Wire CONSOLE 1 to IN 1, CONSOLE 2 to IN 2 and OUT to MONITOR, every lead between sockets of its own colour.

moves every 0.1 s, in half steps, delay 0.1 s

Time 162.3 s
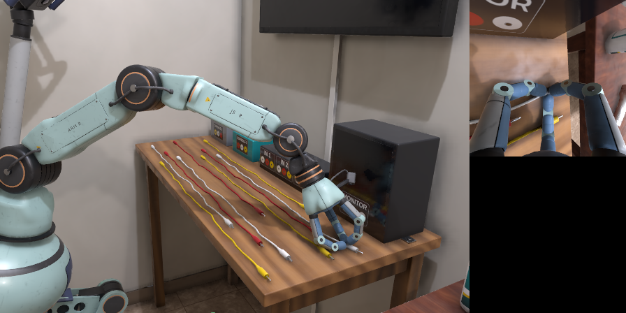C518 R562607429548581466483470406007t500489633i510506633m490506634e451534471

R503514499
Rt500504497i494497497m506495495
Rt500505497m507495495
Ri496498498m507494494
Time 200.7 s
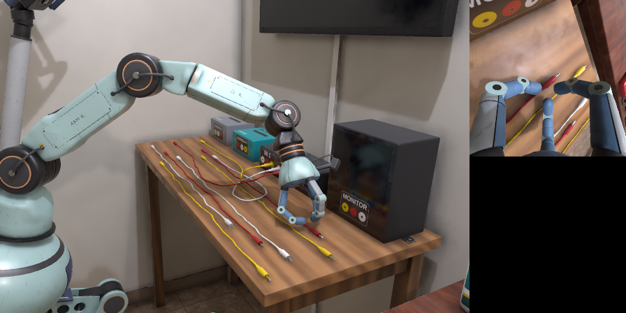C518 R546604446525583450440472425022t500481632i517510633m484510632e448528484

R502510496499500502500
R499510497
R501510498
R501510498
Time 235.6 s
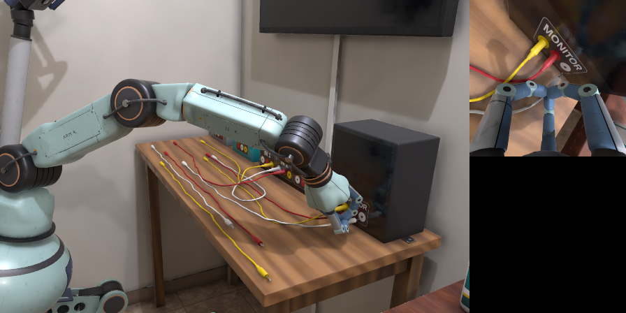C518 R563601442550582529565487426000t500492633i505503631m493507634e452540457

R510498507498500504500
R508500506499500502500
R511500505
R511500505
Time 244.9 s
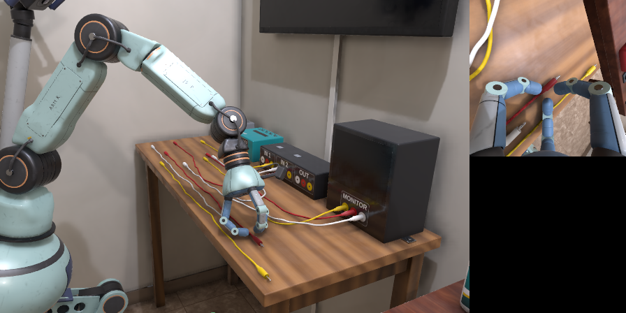C518 R514606436524583450440472425022t500481633i516510632m484509632e427508483

R500512500
R500510500
R500500500
R498498499
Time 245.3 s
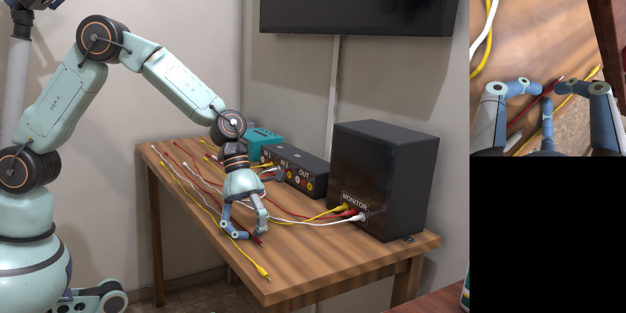C518 R514608436525583450440472425021t500482632i516510632m484509632e428508483

hold
hold
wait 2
R500502500t500504500i496497500m504498500
R500504500
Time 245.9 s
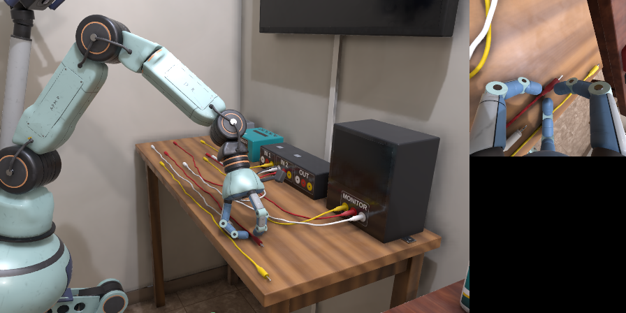C518 R513607436524583450440472425022t500481632i516510632m484509632e427508483

R500504500t500504500
R498504499t500504500i496498500m504498500
R499506497t500504500i496498500m504498500
R499506497t500504500i496498500
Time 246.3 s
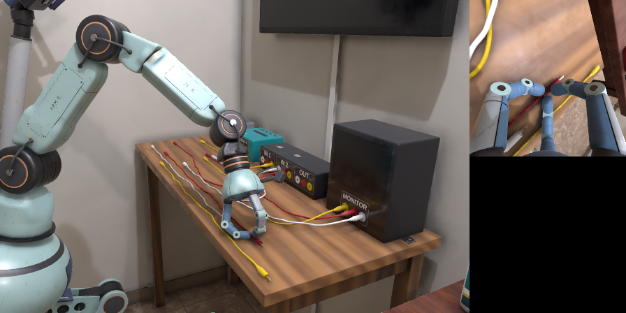C518 R513608436525583450440472425011t500487632i512507632m488507632e428508483

R500508500499502502500t500504500i498499500m504498500
R500508500t500502500i500500501m504497500
Rt500499500i500499500m499500500
Rt500502498i495496497m503497497
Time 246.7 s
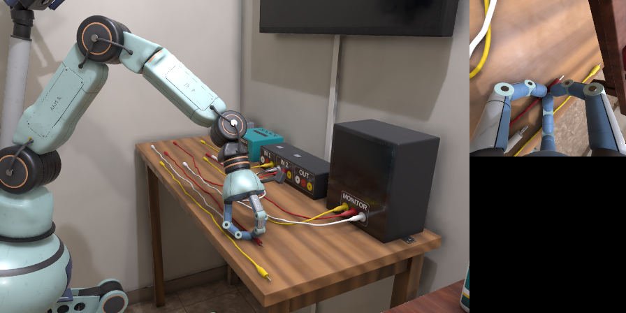C518 R513608436524583449440472425006t500490633i511507633m491506633e428509483

Rm504497496
hold
Rt500503498i497498499
Rt500504498i497499499m505496496
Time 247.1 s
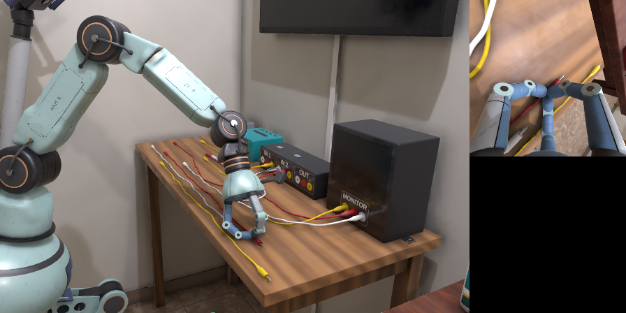C518 R514608436524583450440472425003t500490632i507504630m492506632e428509483

Rt500504498i497499499m505496496
R498498499t500505497i496498498m506495495
R498480499497496501500t500505497i496498498m507494495
R501462503496486500500t500506497i496497498m508494494
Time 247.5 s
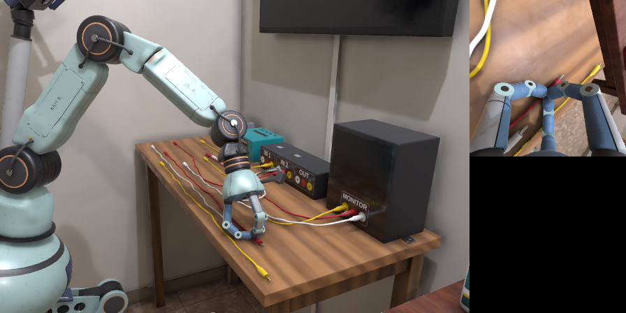C518 R513608436524583450440472425002t500490632i506503629m492506632e428509483

R501450512492470503500t500506496i495497497m509493493
R502446519489456504500t500507495i494497496m510493492
R500446522488448505500t500508495i493496496
R499446524487444507500i493496495m511492491
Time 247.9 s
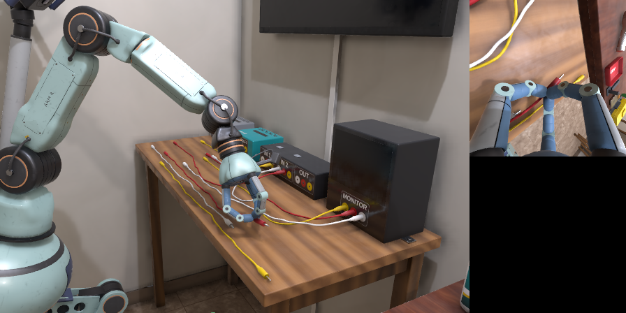C518 R514597439535580452461466415001t500491632i505503629m492506633e421504485

R499446529486442506500t500509494i492496494m512491490
R499448542487442504500t500510493i491495493m513491489
R496454561487442504500m513490488
R495468585487446503500t500511492i490494492m514490487
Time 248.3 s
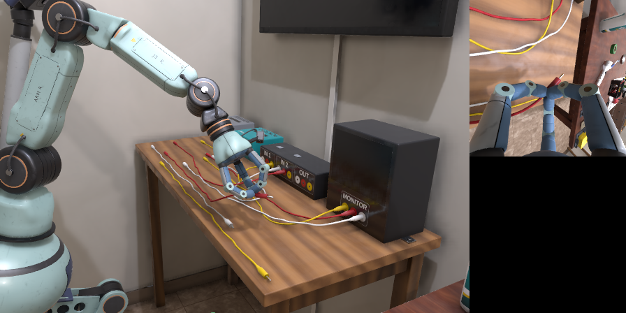C518 R514586447550578462501455411001t500491632i505503630m492506633e409498487

R494486609488454501500i489494492m515490487
R492500626491462500500t500512491i489494491m515489486
R492510632494470499500i488493490m516489485
R492516631496474498500
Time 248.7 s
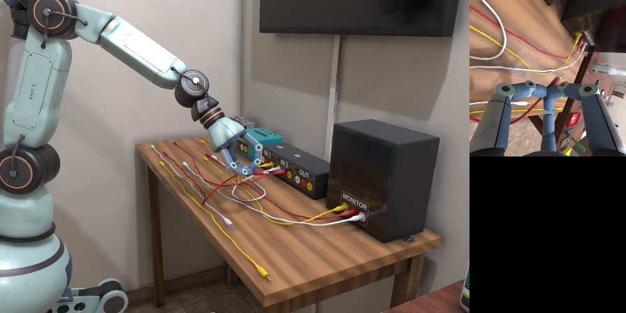C518 R513583472560575473529448420001t500491632i505503630m493506633e399495489

R492518631496474498500t500513490i487492489m517488483
R491518630494474499500
R490518631494474499500t500514489i486492488m518487482
R492516631496476498500t500515489i485491487m519487481
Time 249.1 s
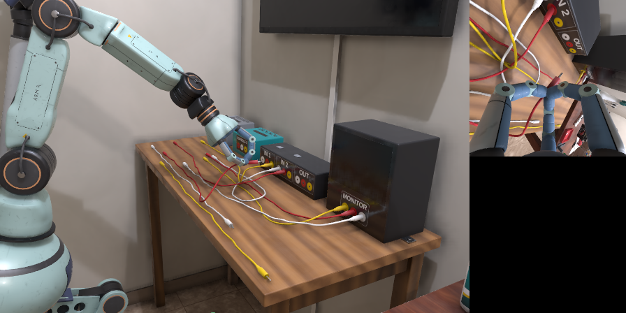C518 R511586500566573481543444429001t500491632i505503630m493507633e399495491

R492516628496476498500
R495522621496476498500t500516488i484491486m520486480
R503530605496480498500t500516487i483490484m521485478
R511540575498486499500
